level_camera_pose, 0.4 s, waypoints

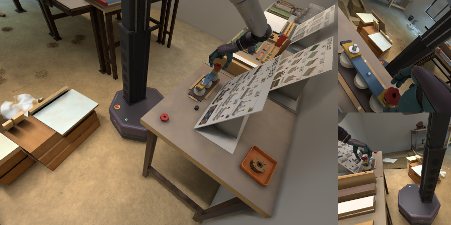R 348 489 734, 1 100 0, -96 1 27, 51, tips 15 14 125, 23 79 126, 6 80 126, -10 40 66, -22 39 59. Base. Camera 1412, 13 78 61, 99 -17 0
R587622433501600500404501527051t500500500i500500500m500500500r500500500l500500500 B500500500

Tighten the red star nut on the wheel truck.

R587622434500600500400500503052i500501500 B500500501
